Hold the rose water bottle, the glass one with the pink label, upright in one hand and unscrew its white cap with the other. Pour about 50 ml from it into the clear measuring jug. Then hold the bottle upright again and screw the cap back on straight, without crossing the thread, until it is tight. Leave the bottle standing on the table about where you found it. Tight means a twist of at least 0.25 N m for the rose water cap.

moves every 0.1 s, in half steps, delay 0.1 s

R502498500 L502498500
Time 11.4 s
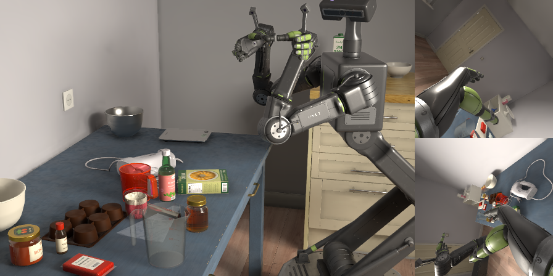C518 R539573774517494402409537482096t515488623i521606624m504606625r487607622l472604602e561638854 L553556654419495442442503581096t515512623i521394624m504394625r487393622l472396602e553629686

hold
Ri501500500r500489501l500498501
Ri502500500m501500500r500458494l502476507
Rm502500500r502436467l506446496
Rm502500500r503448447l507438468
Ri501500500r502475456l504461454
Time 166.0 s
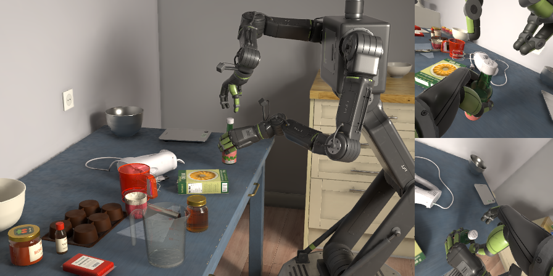C518 R520629760500600500455500589060t515509624i524584625m506584625r490540566l478539560e544561809 L516665763446558561579511560029t517480624i522439625m502433625r486429621l471435609e609646688

R502452534504476504500 L480470467498488500500
R504450540506470506500 L470460452498482498500
R506456540506466508500 L461452438500476498500e478492493
R506464540506464508500 L455452430500474500500t502458485i498517494e474490495
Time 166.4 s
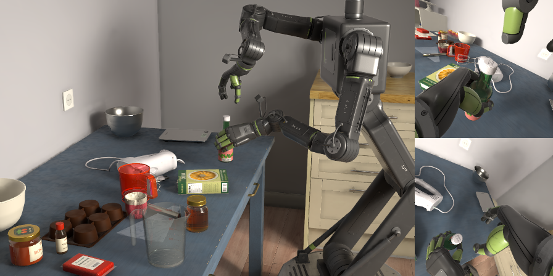C518 R520622765497600502443496582060t515509624i524584625m506584625r490540566l478539560e545554817 L513661757442558557575511565029t517480624i522439625m502433625r486429621l471435609e607645687

R506470538506464506500 L452454424498472500500e472490497
R506474538506466506500 L452462422498470498500e470492501
R508476538506466506500 L450468421498470500500i499519493e470492503
R508478536506466506500 L450478419498470500500e470490504
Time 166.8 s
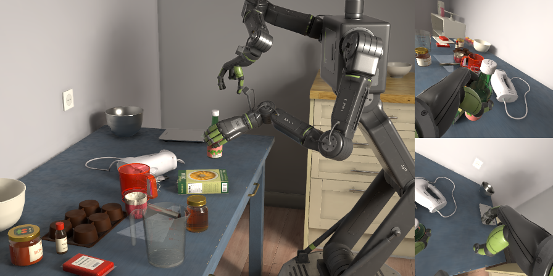C518 R520614775490599505422489561060t515509624i524584625m506584625r490540566l478539560e548547829 L500652739431559542559511580029t518480624i521439625m502433625r486429621l471436609e602643686

R508480532506468506500 L450484417498468500500e468488506
R508482530506470506500 L448486417498468500500e464488508
R507484526504476506500 L448488417498468498500e462486508
R505486520502482504500 L450490415500468498500e457482510
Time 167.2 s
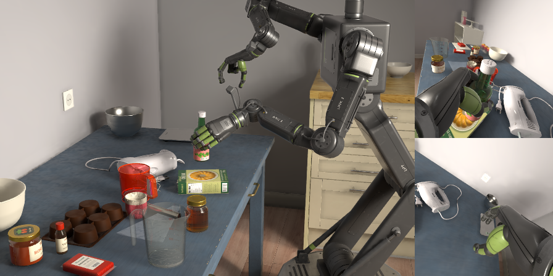C518 R521610782483598507410482540060t515509624i524584625m506584625r490540566l478539560e552543841 L488649720423559525539512592029t518480624i520439624m502433625r486430621l471436609e595641687

R503490514502488502500 L450488415500468500500e455480510
R504494508502492502500 L448490417498468500500e451476512
L448492417498468498500e447472513
L454500422498470498500e449470513
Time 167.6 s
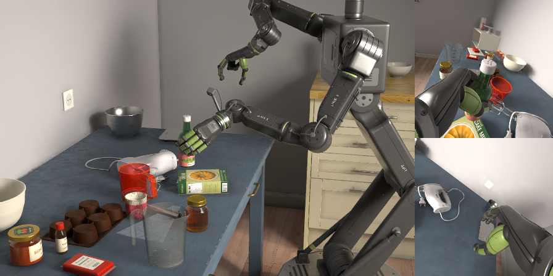C518 R522608785480598506407479530060t515509624i524584625m506584625r490540566l478539560e555541847 L476648701420560505516512598029t518480624i520439624m502433625r486430621l471436609e586637689

L467530440500478500500
L480560465500486500500
L493576484
L500574498
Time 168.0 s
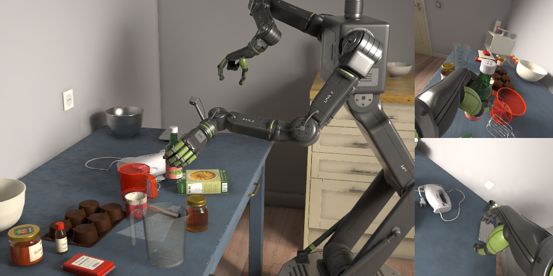C518 R522608785480598506407479529060t515509624i524584625m506584625r490540566l478539560e555541847 L468655687421560491499512599029t518480624i520439624m502433625r486430621l471436609e578632692

L506564502
L506544502
L504524502
L502512502
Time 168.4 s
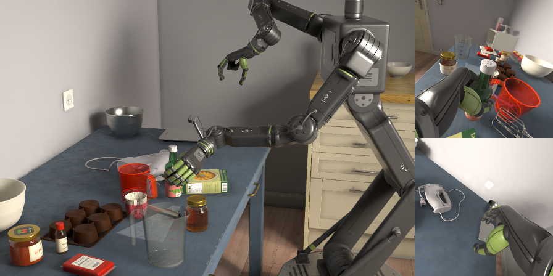C518 R522608785480598506407479529060t515509624i524584625m506584625r490540566l478539560e555541847 L468670686420560491498513599029t518480624i520439624m502433625r486430621l471436609e578633696

L502506502
L504502500
hold
L504500500
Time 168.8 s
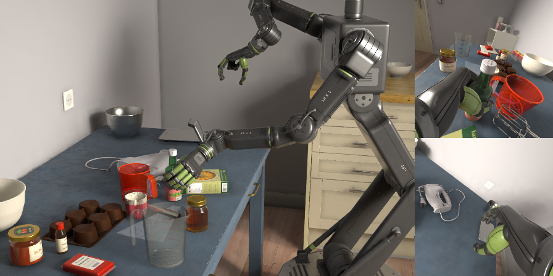C518 R522608785480598506407479529060t515509624i524584625m506584625r490540566l478539560e555541847 L467672686420560491498513599029t518480624i520439624m502433625r486430621l471436609e577632697

hold
hold
hold
hold
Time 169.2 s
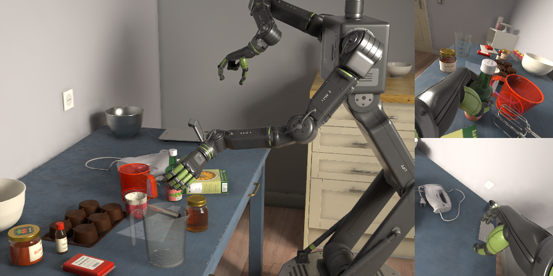C518 R522608785480598506407479529060t515509624i524584625m506584625r490540566l478539560e555541847 L468672687421560491498513599029t518480624i520439624m502433625r486430621l471436609e577632697

Lt500458485
hold
hold
hold
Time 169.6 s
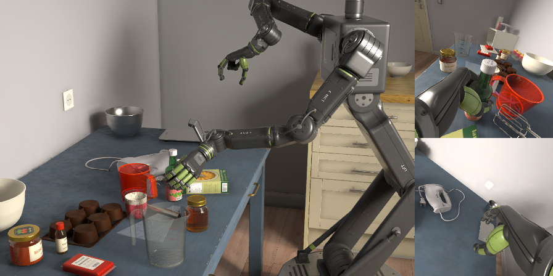C518 R522608785480598506407479529060t515509624i524584625m506584625r490540566l478539560e555541847 L468672687421560491498513599029t518480624i520439624m502433625r486430621l471436609e577632697

hold
hold
hold
hold
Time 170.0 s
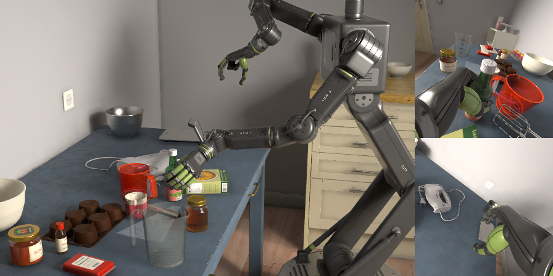C518 R522608785480598506407479530060t515509624i524584625m506584625r490540566l478539560e555541847 L468672687421560491498513599029t518480624i520439624m502433625r486430621l471436609e577632697

hold
hold
hold
hold
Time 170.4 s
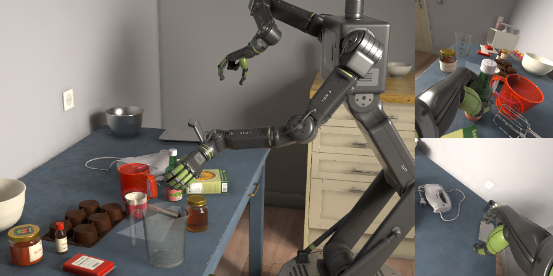C518 R522608785480598506407479530060t515509624i524584625m506584625r490540566l478539560e555541847 L468672687421560491498513599029t518480624i520439624m502433625r486430621l471436609e577632697

hold
hold
hold
hold
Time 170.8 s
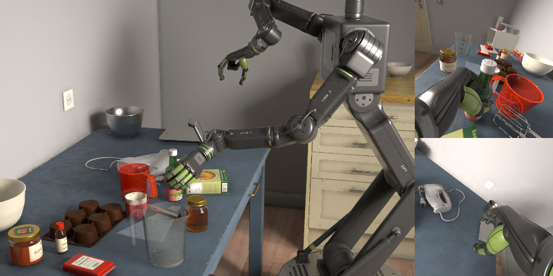C518 R522608785480598506407479530060t515509624i524584625m506584625r490540566l478539560e555541847 L468672687421560491498513599029t518480624i520439624m502433625r486430621l471436609e577632697

hold
hold
hold
hold
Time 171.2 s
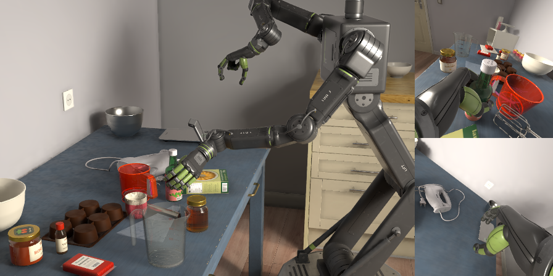C518 R522608785480598506407479530060t515509624i524584625m506584625r490540566l478539560e555541847 L468672687421560491498513599029t518480624i520439624m502433625r486430621l471436609e577632697

hold
hold
hold
hold
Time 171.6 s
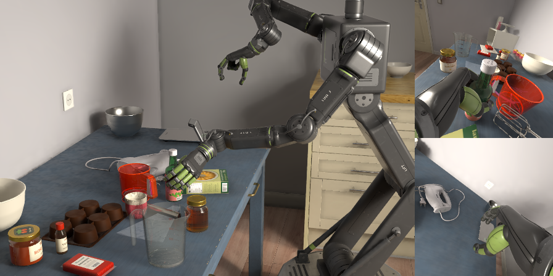C518 R522608785480598506407479530060t515509624i524584625m506584625r490540566l478539560e555541847 L468672687421560491498513599029t518480624i520439624m502433625r486430621l471436609e577632697

Lt499458486i500520493
hold
hold
Lt500460487i498517494m501510497l503503499
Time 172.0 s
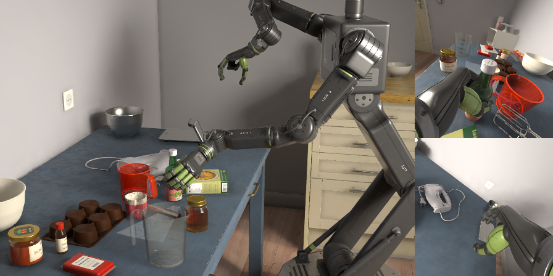C518 R522608785480598506407479530060t515509624i524584625m506584625r490540566l478539560e555541847 L468672687421560491498513599029t518480624i522440625m502433625r486430621l471436609e577632697

L502500500t499480496i499508498m500505499r500502499l501502500
Lt500501500i499500500m499500500r500499500l499500500
Lt500502500i501498500m500498500r500497500l500497500
Lt499503500i500496500m500496500r500496500l500495500
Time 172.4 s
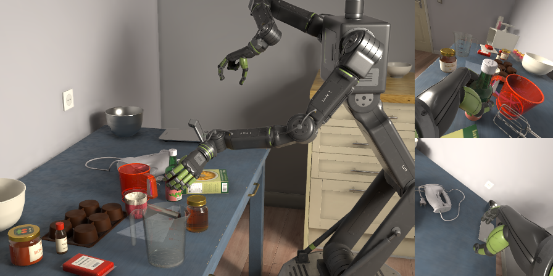C518 R522608785480598506407479529060t515509624i524584625m506584625r490540566l478539560e555541847 L468672686421560491498512599031t519482624i522438625m502432626r486429621l471436609e577632697

Lt498509500i501482500m501488500r500489500l501484500
Lt497523499i501466499m501477499r501482501l501476500
Lt497521500i499470500m501480500r501482501l501475498
Lt498510500i498484500m501484500r501486500l502486497
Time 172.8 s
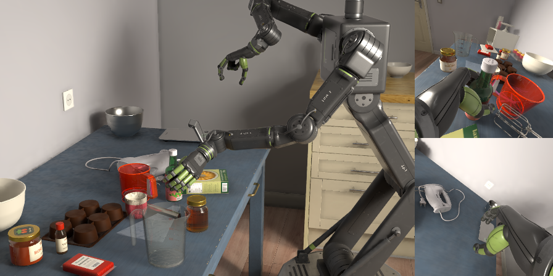C518 R522608785480598506407479530060t515509624i524584625m506584625r490540566l478539560e555541847 L468673686421560491498513599057t517492624i523421626m503420626r487418622l471420610e577632697

Lm501493500l501493497
hold
hold
Lt500499500
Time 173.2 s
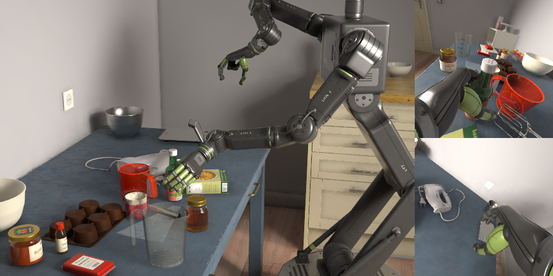C518 R522608785480598506407479530060t515509624i524584625m506584625r490540566l478539560e555541847 L468672687421560491498513599083t515502624i521404625m504405625r488404622l473407608e577632697

hold
hold
hold
hold
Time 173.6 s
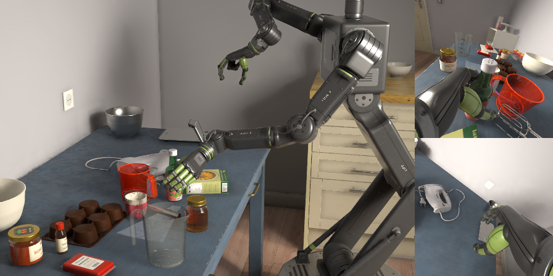C518 R522608785480598506407479530060t515509624i524584625m506584625r490540566l478539560e555541847 L468672687421560491498513599082t515501624i521405625m504405625r488404622l472406607e577632697

hold
hold
hold
hold
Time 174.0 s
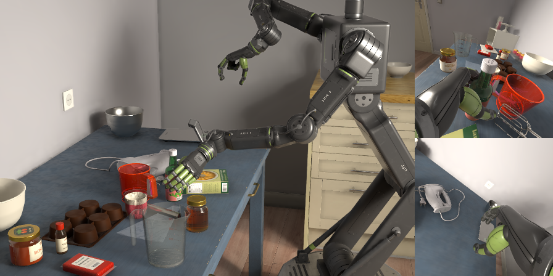C518 R522608785480598506407479530060t515509624i524584625m506584625r490540566l478539560e555541847 L468672687421560491498513599082t515501624i521405625m504405625r488404622l472406607e577632697

L504494500
L506492500
L514486501
L522476501
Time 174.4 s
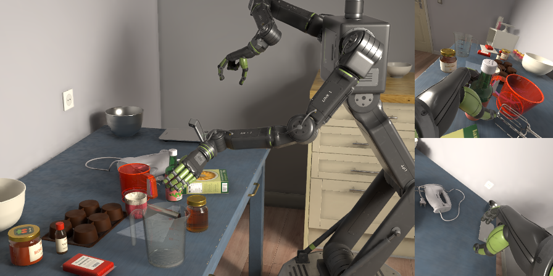C518 R522608785480598506407479530060t515509624i524584625m506584625r490540566l478539560e555541847 L468672687421560491498513599082t515501624i521405625m504405625r488404622l472406607e578633696

L528468501e521510479
L534462504
R502498500 L538456506
L540454504
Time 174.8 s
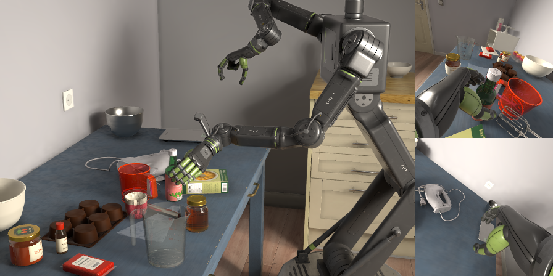C518 R522608785480598506407479530060t515509624i524584625m506584625r490540566l478539560e555541847 L474666687421560491498513599082t515501624i521405625m504405625r488404622l472406607e583636692

L542448504502498500500
L542440504504496498500
L540430504508494496500e508502490
L538426504510492495500e498498494
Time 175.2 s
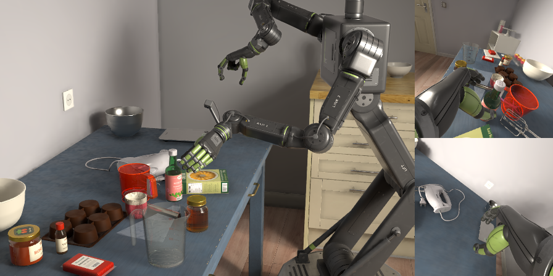C518 R522608785480598506407479529060t515509624i524584625m506584625r490540566l478539560e555541847 L482655688421561491497511599082t515501624i521405625m504405625r488404622l472406607e589638689

L534430504508492494500
L528440505508494496500
L520456503506496496500
L514472501504496498500
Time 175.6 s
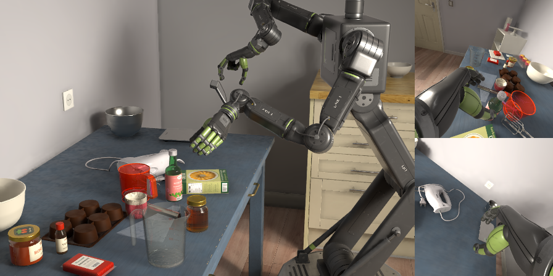C518 R522608785480598506407479529060t515509624i524584625m506584625r490540566l478539560e555541847 L490641689424565491492504600082t515501624i521405626m504405625r488404622l472406607e589638689

L508484502
hold
hold
L502498500
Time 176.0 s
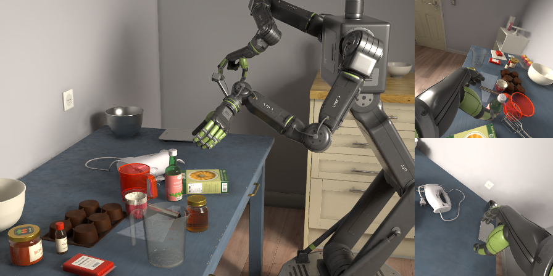C518 R522608785480598506407479530060t515509624i524584625m506584625r490540566l478539560e555541847 L491637689425566491490502600082t515501624i521405625m504405625r488404622l472406607e588638690

hold
hold
hold
hold
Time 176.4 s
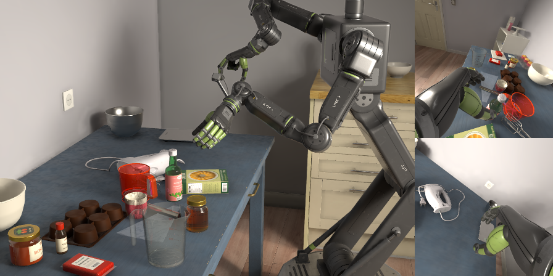C518 R522608785480598506407479530060t515509624i524584625m506584625r490540566l478539560e555541847 L491637689425565491491502600082t515501624i521405626m504405625r488404622l472406607e588638690

hold
hold
hold
hold
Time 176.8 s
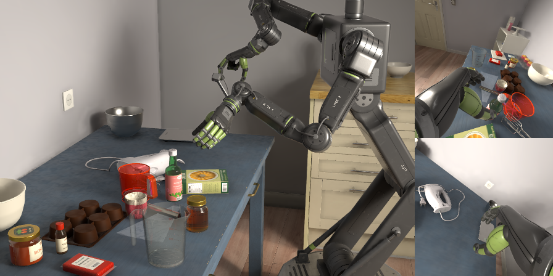C518 R522608785480598506407479530060t515509624i524584625m506584625r490540566l478539560e555541847 L491637689425565491491503600082t515501624i521405626m504405625r488404622l472406607e588638690

hold
hold
hold
hold
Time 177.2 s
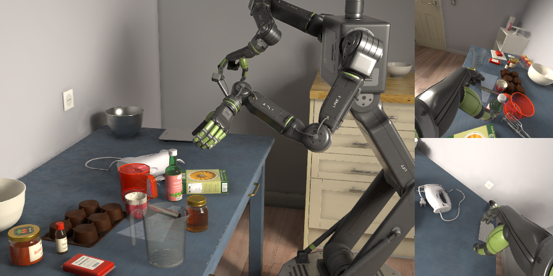C518 R522608785480598506407479530060t515509624i524584625m506584625r490540566l478539560e555541847 L491637689425565491491503600082t515501624i521405626m504405625r488404622l472406607e588638690

hold
hold
hold
hold
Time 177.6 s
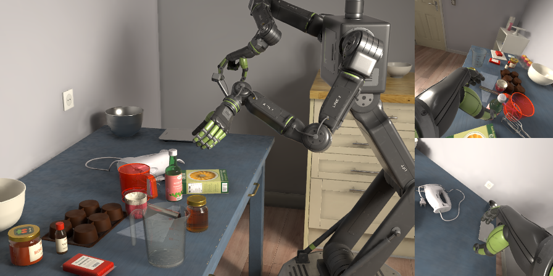C518 R522608785480598506407479530060t515509624i524584625m506584625r490540566l478539560e555541847 L491637689425565491491503600082t515501624i521405625m504405625r488404622l472406607e588638690

hold
hold
hold
hold
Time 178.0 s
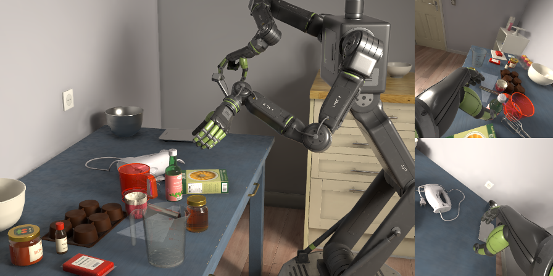C518 R522608785480598506407479530060t515509624i524584625m506584625r490540566l478539560e555541847 L491637689425565491491503600082t515501624i521405626m504405625r488404622l472406607e588638690

hold
hold
hold
hold
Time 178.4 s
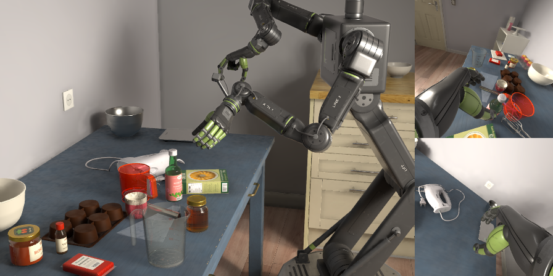C518 R522608785480598506407479530060t515509624i524584625m506584625r490540566l478539560e555541847 L491637689425565491491503600082t515501624i521405625m504405625r488404622l472406607e588638690

hold
hold
hold
hold
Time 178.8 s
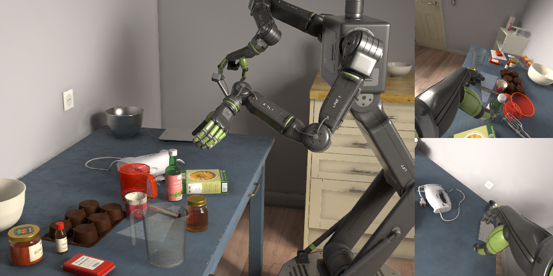C518 R522608785480598506407479530060t515509624i524584625m506584625r490540566l478539560e555541847 L491637689425565491491503600082t515501624i521405625m504405625r488404622l472406607e588638690

hold
hold
hold
hold
